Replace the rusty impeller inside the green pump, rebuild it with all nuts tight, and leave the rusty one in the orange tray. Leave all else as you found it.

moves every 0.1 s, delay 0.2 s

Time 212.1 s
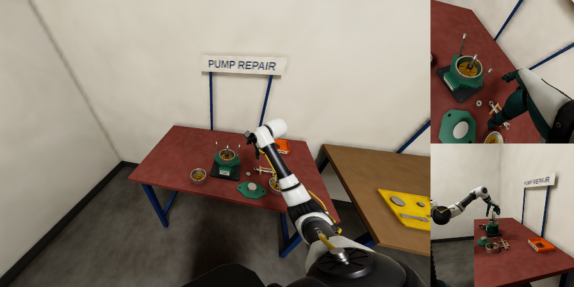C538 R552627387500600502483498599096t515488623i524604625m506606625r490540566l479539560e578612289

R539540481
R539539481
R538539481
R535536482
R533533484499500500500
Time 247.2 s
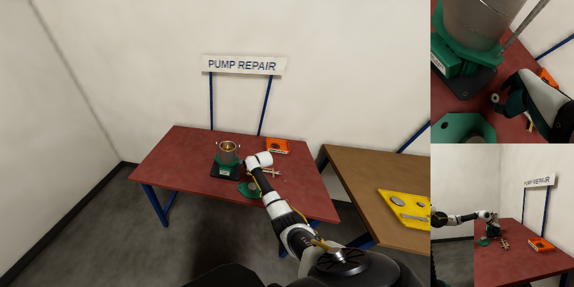C538 R551670394499600500492500600021t515522624i515571626m506544574r490540566l479539559e557622289

hold
R499500499500497500500
R499502499500493500500
R500504499500488500500
R500505500500484500500
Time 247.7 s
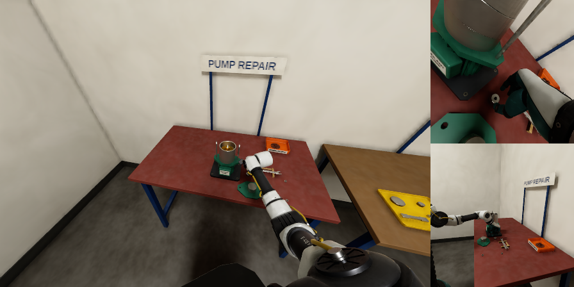C538 R550671394499600500488500599021t515522624i515571626m506544574r490540566l479539559e557622290

R500505500500483500500
R500505500500484500500
R499507499500487500500
R499508499500490500500
R499508499501494500500
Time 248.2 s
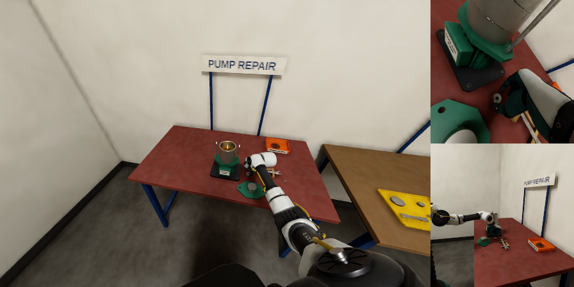C538 R550675394500600500463500593021t515522624i515571626m506544574r490540566l479539559e559619293

R500509498
R500506498
R499502498
hold
hold
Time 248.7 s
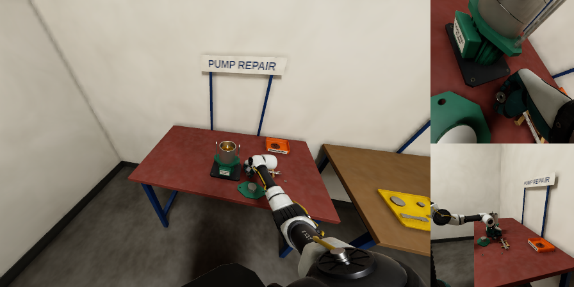C538 R550679394500600500458500591021t515522624i515571626m506544574r490540566l479539559e558618294

hold
Rt500506500i500494500
hold
Rt500506500i500494500
Rt500505500i500495500
Rt500502499i500496499
Rt500507498i501491497m500500498r500500498l500500499
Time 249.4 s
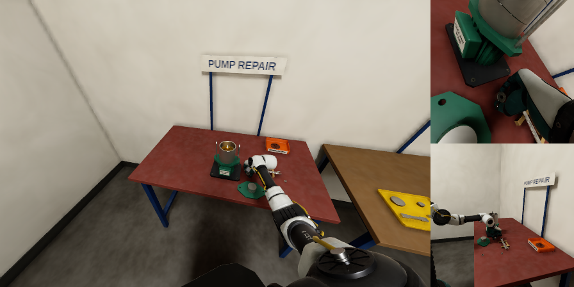C538 R550679394500600500458499591012t515527625i515566626m506544574r490540566l479539559e558618294

Rt501513496i502486495m500500497r500500497l500500497
Rt501515496i502486496m500500497
Rt501510498i501492498m500500497r500500497
Rt500506499i500495499m500500497r500500497l500500498
Rm500500497l500500498
Ri501495499m500500497r500500497l500501498
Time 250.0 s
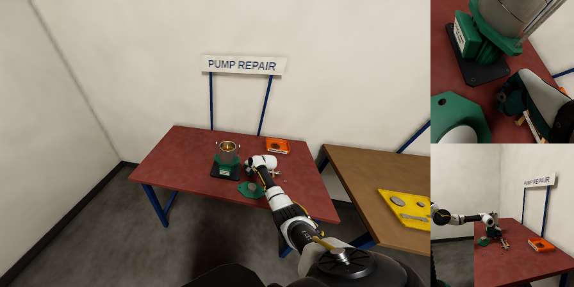C538 R550679394500600500458500591011t515528624i515564625m506544571r490540563l479540556e558618294

Rm500500497l500501498
hold
Rm500500498r499501499l500501499
hold
hold
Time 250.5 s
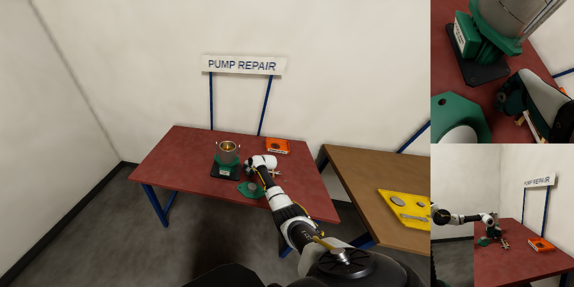C538 R550679394500600500458500591012t515528624i515564626m507544566r490541559l478541553e558618294

Rt500503499i500497499
Rt501500500i500499500m500500501r501499500
Rt500498500i500502500
Rt500496500i500504500
Rt500494500i500508500m500500502r500500502l500499501
Ri500506500m500500505r500500502l500500502
Rt500498500i500503500m500500505r499501504l501498503
Rm500500505r499500504l501498503
Rr500500504l500499502
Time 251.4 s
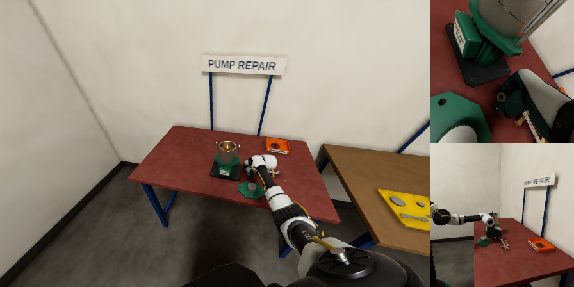C538 R550679394500600500458500591022t515521624i515572626m507544570r491540561l478541554e558618294

Rr500500502l500500502
R500495499m499500501r500500502l500500502
R500490499
R500484499l500500502
R499480499m500500501
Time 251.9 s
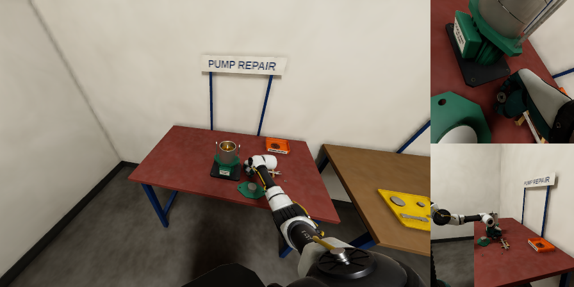C538 R550678394500600500458500591022t515521624i515572626m506544573r490540565l479539558e559618293

R500480499
R500483499
R499488498
hold
hold
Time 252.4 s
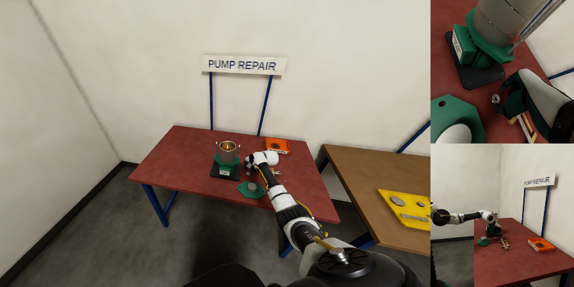C538 R551671394500600500458500591021t515521624i515572626m506543574r490540566l478539560e561618293

R500498499
hold
R500499499
R500505499
R500511499
R500516498
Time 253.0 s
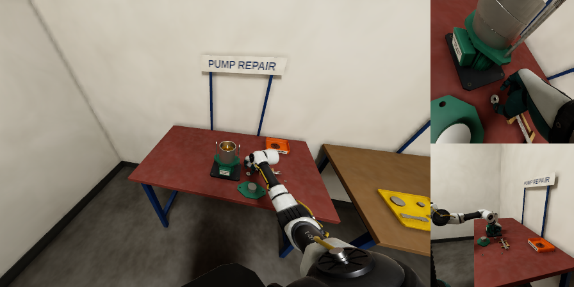C538 R551671394500600500458500591021t515521624i515572626m506543574r490540566l478539560e561618293

R500516498
R500513498500500500500
R499508499
R499503499
hold
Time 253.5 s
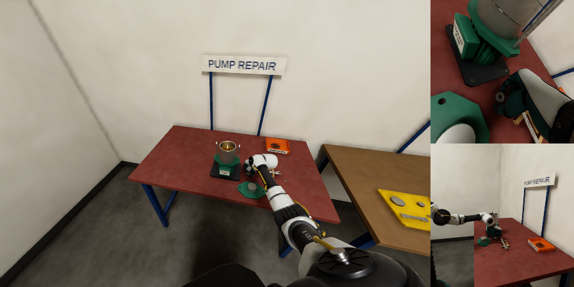C538 R551678394500600500458500591021t515521624i515572626m506543574r490540566l478539560e559618294

hold
Rt500505500i500494500
hold
Rt500505500i500494500
Rt500504500i500494500
Rt500504500
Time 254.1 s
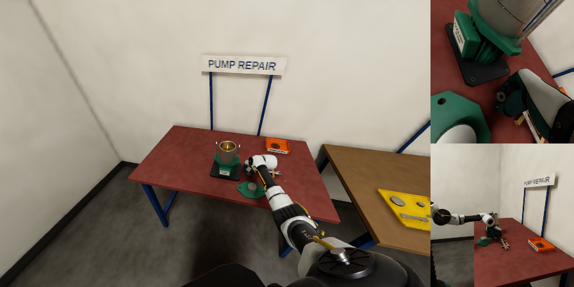C538 R551679394500600500458500591014t515526624i516567626m506543574r490540566l478539560e558618294

Rt500501500i500498499
Rt500506499i500493498m500500499r500500499l501500499
Rt501511497i502488496m500500497r500500497l501500497
Rt501515496i502485496
Rm500500497r500500497
Rt501515496i502485496m500500497r500500497l501500498
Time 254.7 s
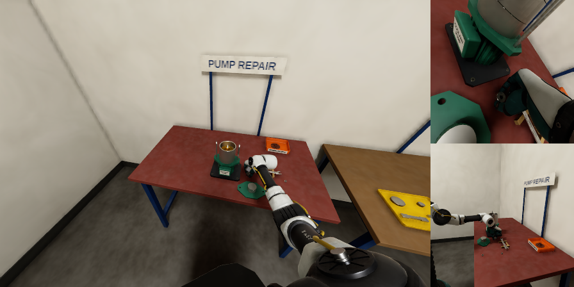C538 R551679394500600500458500591011t515528625i516564625m506544573r490540564l479539558e558618294

Rt500510497i501490497m500500497l501500498
Rt500507498i501493498m500500497r500500497l500500498
Rm500500497l500500498
R500497499m500500497r500501498
R500496499m500500497l500501498
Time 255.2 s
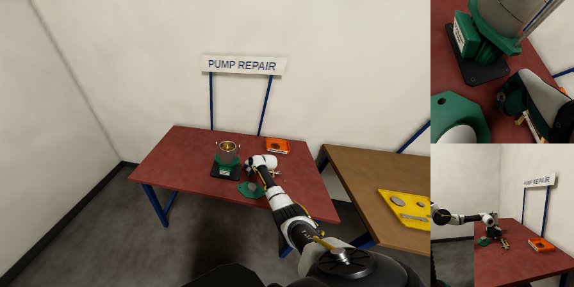C538 R551679394500600500458500591011t515527624i515564626m506544568r490540560l479539555e558618294

R500493499
R499491498
R499484499r499502499l500501500
R498474500500499500500
R495462504500496500500
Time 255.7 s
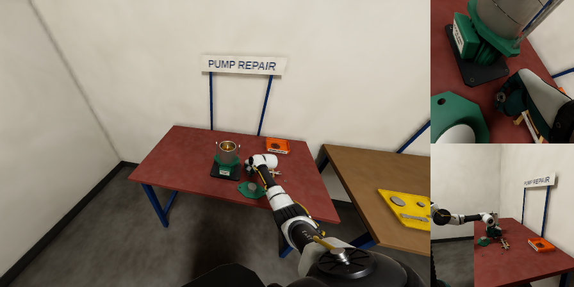C538 R551677394500600500458500591012t515527624i516564626m506544565r490541559l479540553e559618293

R490453509500492500500
R486446513500488500500
R484442515500485500500
R483442515500483500500m500501500
R483441515500482500500
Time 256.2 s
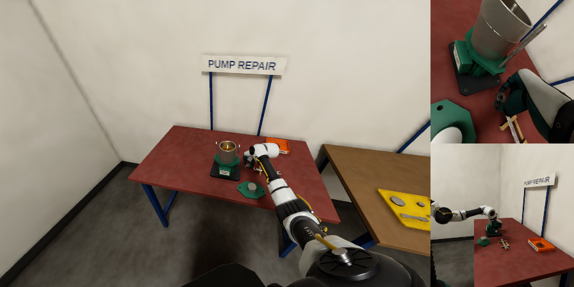C538 R547657398500600500448500585012t515527624i516564626m506544565r490542558l478541553e560612300

R484441515499481500500
R484440515499481500500
R481442514500481500500
R477444512500481500500
R470453506500482500500
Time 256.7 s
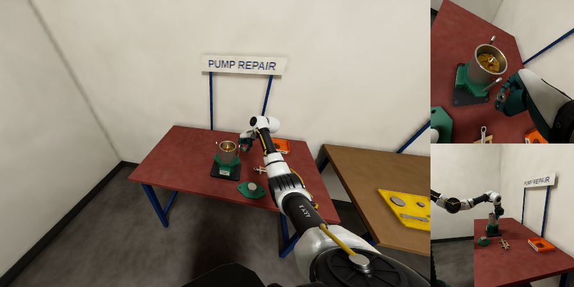C538 R539630406500600500424500566012t515527624i516564626m506545565r490542558l478541553e552594316

R461470498500485500500
R459489491500488500500
R463502487500491500500
R472507487500494500500
R480509489500496500500
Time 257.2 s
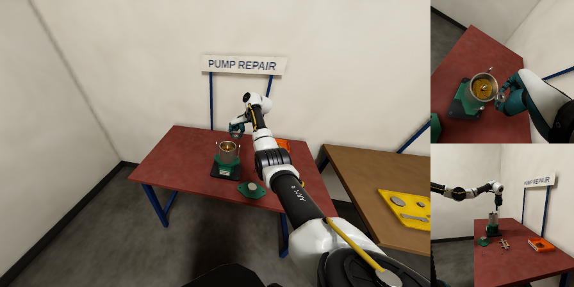C538 R524615407500600500410500544012t515527624i516564626m506545565r490542558l478541553e540583322

R488505493
R494502495
hold
hold
hold
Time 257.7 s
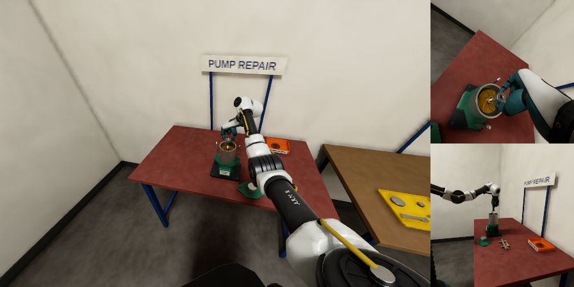C538 R516619404500600500408500539012t515527624i516564626m506545565r490542558l478541553e538587320

R499502498
R499506498
R499510498500500499500
R499510498
R499509498
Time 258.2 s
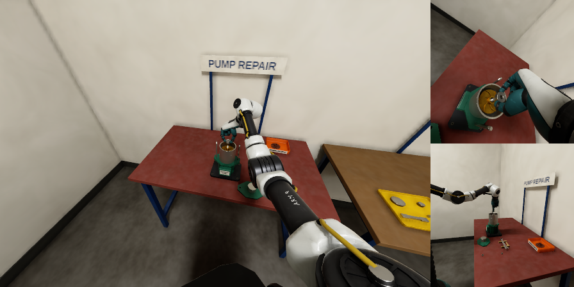C538 R516621404500600500408501539012t515527624i516564626m506545565r490542558l478541553e538588320

R499506498
R499504498
R499503498
R500503498
R500503498
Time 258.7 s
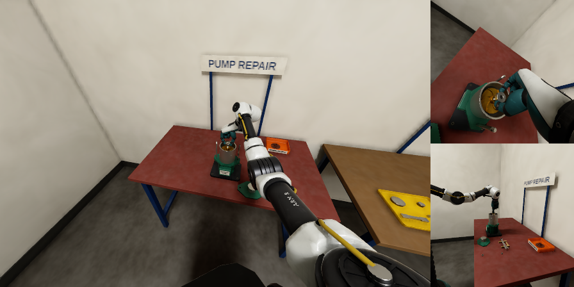C538 R516625404501600500408501539012t515527624i516564626m506545565r490542558l478541553e538589319

R500503498
R499503498
hold
hold
R499498499t501509498
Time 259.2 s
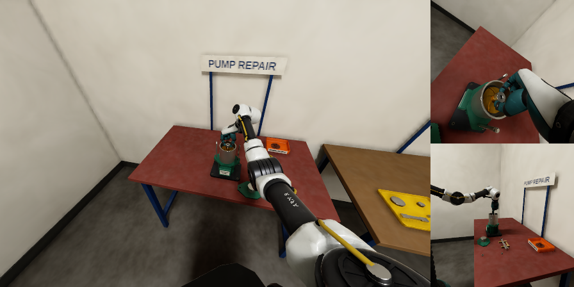C538 R516628404501600499408501539012t516527624i516564625m506545565r490542558l478541553e538590319

Rl500500499
Rm500500499r500500499
Rt500511498i501491498
Rt500513497i501490497r500501498
R499498498501507500500t500515496i501488496m500500499l500501499
R499498498501520500500t501516496i502486496
R500499498501531500500t501517495i502487496
R500498499500536500500
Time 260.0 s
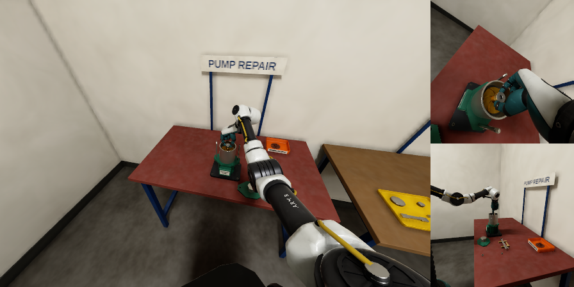C538 R516628404501600500413501549012t516527624i515563625m506545563r490543556l478542551e538594317

R499498499500537500500
R499498499501537500500t501515496
R499498498501536500500
R500498498501536499500
R500498498500536499500t501513497i501488497
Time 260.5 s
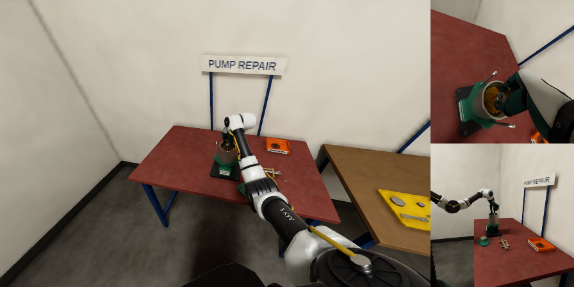C538 R516628404500600500456500590011t515528624i516564625m506545563r490543556l478542551e535607309

R500498498500537499500t502511497i501489497
R500498498500530500500t502512497i502487496
Rt502513496i503484495
R500498498500505499500
Ri502484495
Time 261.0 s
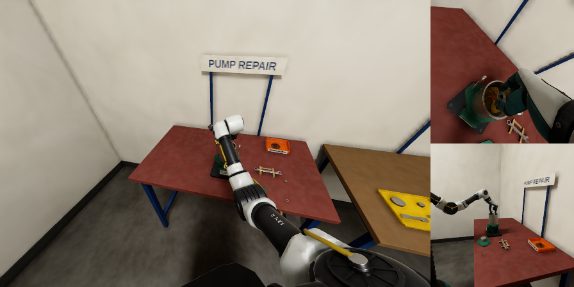C538 R516628404500600500505500600011t515529624i516565626m506545563r490543556l478542551e527609306

hold
R499497498t501510498i501488497
R500493497500498500500t500503499i500496499
R501489497500496500500t500499500i500501500
R503488495500494500500t500497500i500503500
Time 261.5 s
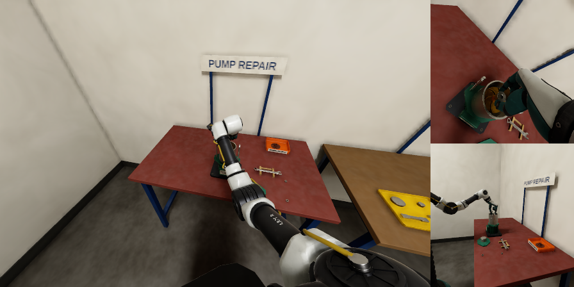C538 R516627404501600500505500600011t515529624i516565626m506545563r490543556l478542551e526608306

R505489493500494500500t500494500i501504500
R506495491500494501500t500483500i501516499m500499505r500498503l501498503
R506498492500494500500t500480500i500520499m500498507r500499503l501497504
R506499493499494500500i499515499m500498508r500498507l500499503
R505499493499494500500m500500506r500500504l501498503
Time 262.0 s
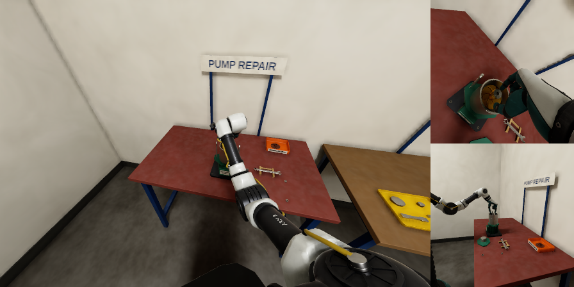C538 R519624402500600501496499600032t515515624i516580626m506543567r490542558l478540553e530610306

R506498493500494501500m500501504r500500503l501498503
R507499492500494500500r500500502
R507499491500494500500r500500502l500500502
R507498491500494500500m500500501r500500502
R508499490500495501500r500500502
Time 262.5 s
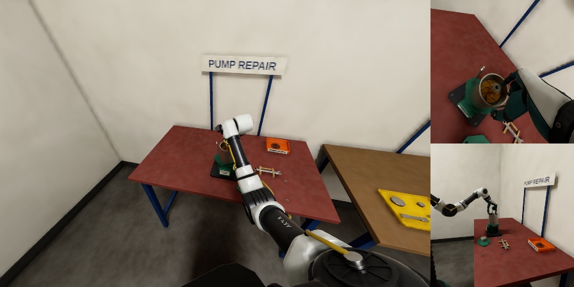C538 R522625399500600500486500599044t515506624i515587625m506544574r490541564l479538557e535612304

R508499491500495501500l501501501
R506499493r500499501
Rl500500501
R500502498l500500501
R499505499
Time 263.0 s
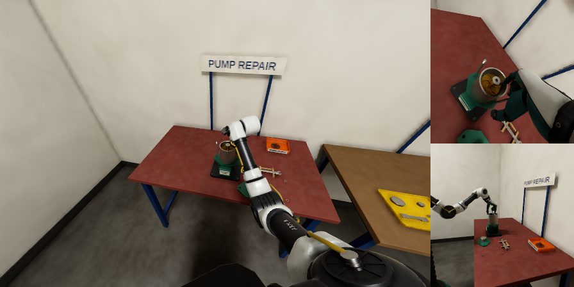C538 R525625396499600500479500598044t515506624i515587625m506544574r490540566l479539559e541614302

R499506499
R499504499
hold
hold
hold
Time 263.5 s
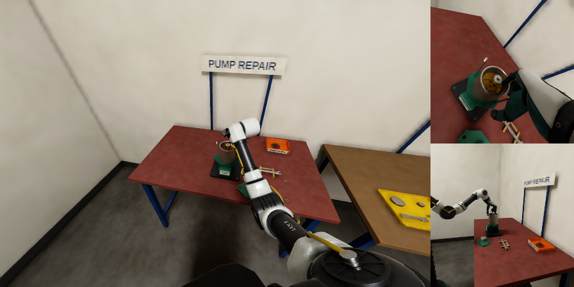C538 R525628396499600500479500598044t515506624i515587625m506544574r490540566l479539560e541615302

R493498497
R488498495
R488498492
R491498489
R490498488
R486498489i504497501
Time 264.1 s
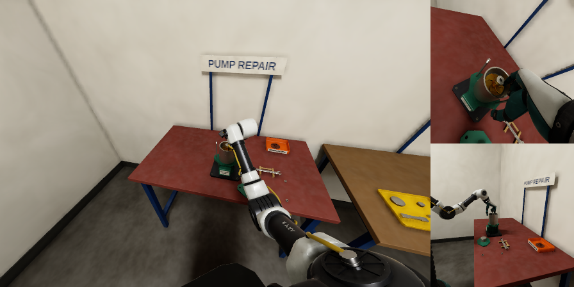C538 R522628394500600500480500598045t515506624i513589625m506544574r490540566l479539560e538616300

R482498493i504497501
R479498498i505499501
R481499504
R489500509i503507500
R497500512i500506500
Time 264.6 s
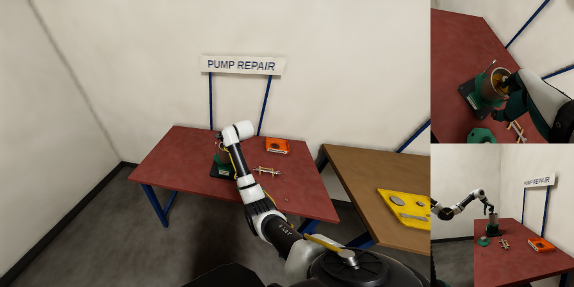C538 R517627392500600500480500598041t515506624i516581626m506544574r490540566l479539560e533617300

R503499511i499503500
R507497508
R510497505
R512498502
R513498499i497497499
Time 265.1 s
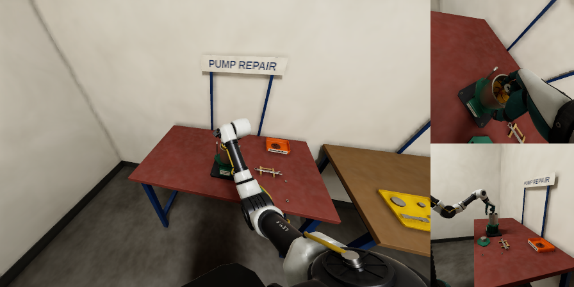C538 R517628396499600500479500598045t515506624i518589626m506544574r490540566l479539560e534614302

R513498494i497494500
R510498489i497491500
R504498486i497489500
R498498484i499487501
R492498485i501487501
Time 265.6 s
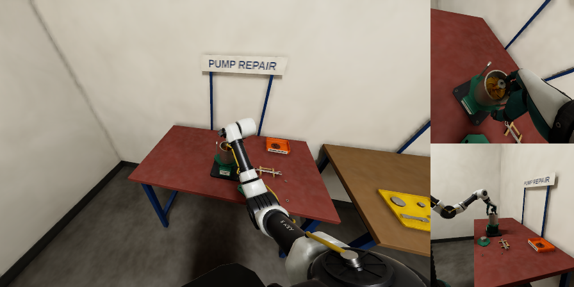C539 R522628395499600500479500598048t515506624i514595624m506544574r490540566l479539560e539615300

R487498488i503488501
R483499493
R482500498i502498501
R487499504i501502501
R492499508i501504501
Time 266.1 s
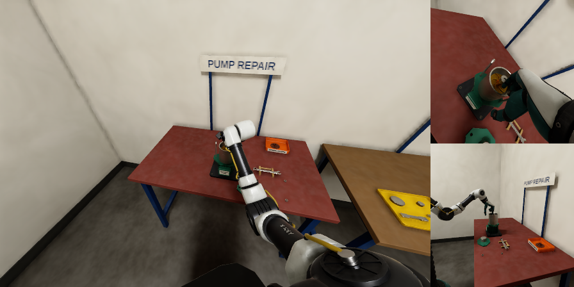C538 R518628392499600500480500598040t515506624i514579625m506544574r490540566l479539560e535617299

R497499510i501506500
R501499510i500509500
R506499509i499512499
R511498508i498512499
R515498505i498513499
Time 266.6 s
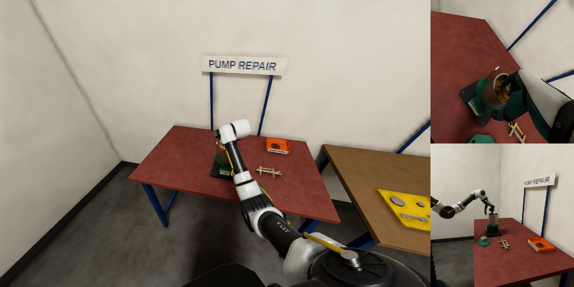C538 R515628396499600500479500598040t515507624i518579626m506544574r490540566l479539560e533614302

R517498500i496508499
R514498494
R509498489i497497500
R502498486i498495500
R498498486i499492501
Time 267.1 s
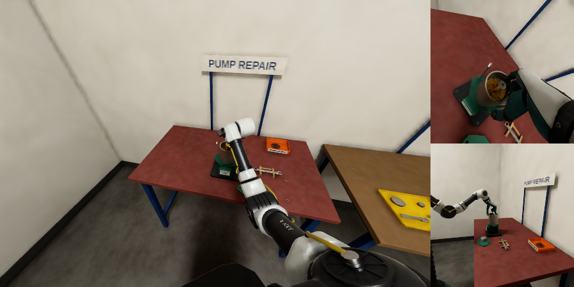C538 R521628396499600500479500598048t515506624i515596624m506544574r490540566l479539560e538615301

R492498487i501489501
R488498489i503487502
R483498492i504486502
R479499496i504487502
R477500502i504493501
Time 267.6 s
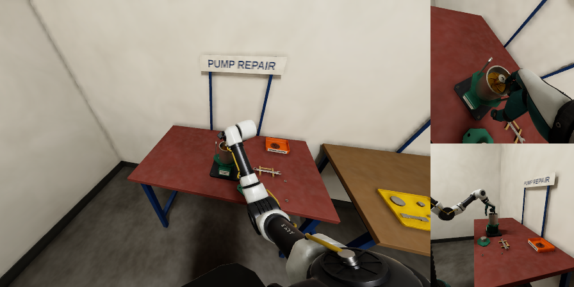C538 R521628392500600500482500598046t515506624i512591624m506544574r490540566l479539560e536617298

R484500508i503502501
R495500512i502504500
R503499511i500506500
R508498509i499506499
R511497506i498508499
